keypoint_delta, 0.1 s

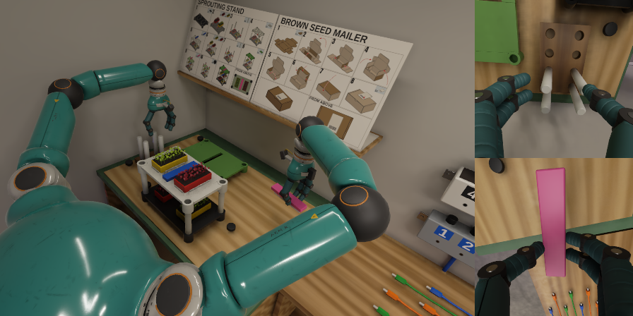R 214 575 640, 0 100 -1, 80 0 60, 23, tips 0 -20 145, 12 21 147, -12 21 147. L -262 580 1012, 0 100 -1, -69 -1 -73, 64, tips 0 45 146, 12 -37 147, -12 -35 147. Base. Camera 768, 5 57 82, 100 -8 0

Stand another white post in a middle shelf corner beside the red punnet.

R500500500512500509488500491t500515494i500489497m500488496 L493511521511500515487500490t500492500i500512500m500511500 B500500500
